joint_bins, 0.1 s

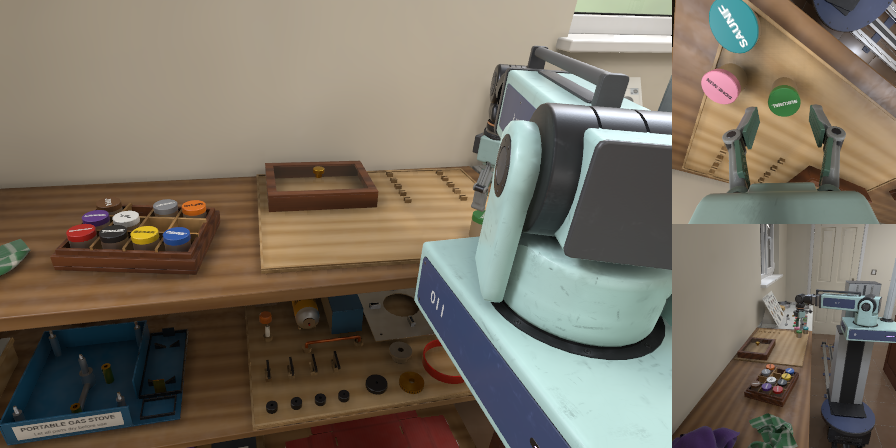R joints 114 87 12 12 0 -87 -55, -148 -441 96, 0 0 -100, 86 52 0, 62. Torso joints 675. Base. Camera 369 285 487, -23 -84 -49, -97 24 4

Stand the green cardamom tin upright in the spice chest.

128 124 128 128 128 132 128 165 128 128 128 128
